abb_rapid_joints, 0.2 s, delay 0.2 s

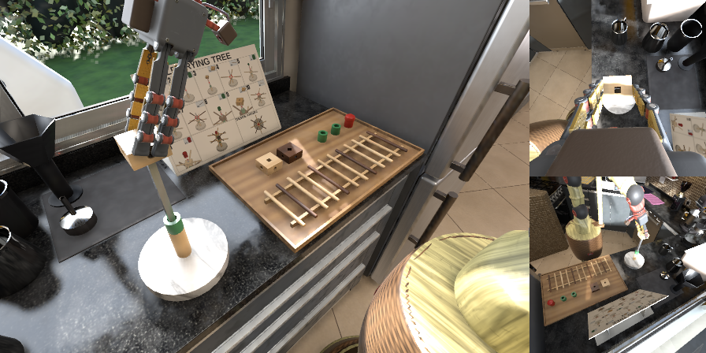R joints -25 -4 28 90 32 59 -83, 485 355 330, -3 49 -87, 100 6 0, 57. Torso joints 254. Camera 115 404 536, 61 -43 -67, -58 -81 -1
MoveAbsJ [-25.2,-4.4,27.6,89.7,32.1,59.2,-83.1], vmax, fine, tool0;
g_MoveTo 57.1;
Set_torso [254.0];

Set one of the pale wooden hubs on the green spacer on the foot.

MoveAbsJ [-25.2,-4.3,28.1,90.0,32.4,58.4,-83.7], vmax, fine, tool0;
g_MoveTo 46.2;
